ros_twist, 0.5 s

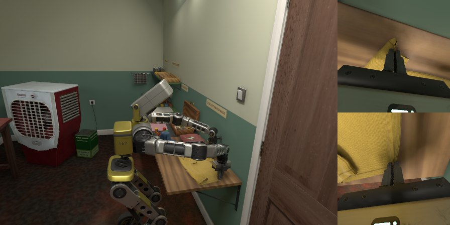R 539 -196 764, 1 0 -100, 99 14 1, 4. L 596 63 765, 9 0 -100, 9 -100 1, 4. Base. Camera -30 -1246 1570, 19 93 -31, 98 -19 3

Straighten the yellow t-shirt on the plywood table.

right_twist: {linear: {x: -0.009, y: -0.001, z: 0.012}, angular: {x: 0.03, y: -0.11, z: 0.00}}
right_gripper: {position: 0.000}
left_twist: {linear: {x: -0.034, y: -0.003, z: 0.037}, angular: {x: 0.01, y: -0.09, z: -0.01}}
left_gripper: {position: 0.004}
cmd_vel: {linear: {x: 0.000, y: 0.000}, angular: {z: 0.000}}
